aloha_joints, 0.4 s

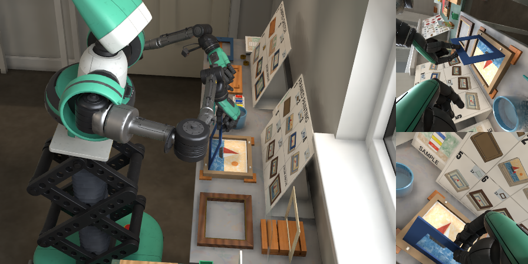R joints 94 20 -88 106 66 -90 83, 433 51 138, -29 -1 -96, 96 5 -29, 0, tips 15 41 125, 23 54 125, 6 53 125, -10 43 56, -22 42 51. L joints 2 51 18 127 85 -71 -80, 462 266 177, 65 0 -76, 0 100 -1, 26, tips 15 -18 124, 15 -75 125, 6 -43 74, -10 -40 66, -22 -39 60. Torso joints 213. Base. Camera 368 -1507 1316, -1 79 -61, 100 4 4
[0.040, 0.897, 0.316, 2.224, 1.485, -1.233, -1.401, 0.27, 0.015, -0.018, 0.124, 0.015, -0.075, 0.125, 0.006, -0.043, 0.074, -0.010, -0.040, 0.066, -0.022, -0.039, 0.060, 1.649, 0.343, -1.528, 1.854, 1.148, -1.567, 1.456, 0.00, 0.015, 0.041, 0.125, 0.023, 0.054, 0.125, 0.006, 0.053, 0.125, -0.010, 0.043, 0.056, -0.022, 0.042, 0.051, 0.213, 0.000, 0.000, 0.000]

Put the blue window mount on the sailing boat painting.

[0.040, 0.897, 0.318, 2.225, 1.485, -1.234, -1.401, 0.27, 0.015, -0.018, 0.124, 0.015, -0.076, 0.125, 0.006, -0.043, 0.074, -0.010, -0.040, 0.066, -0.021, -0.040, 0.060, 1.607, 0.274, -1.484, 1.568, 1.322, -1.572, 1.236, 0.00, 0.015, 0.057, 0.119, 0.022, 0.046, 0.122, 0.005, 0.043, 0.121, -0.010, 0.042, 0.056, -0.022, 0.042, 0.051, 0.213, 0.000, 0.000, 0.000]
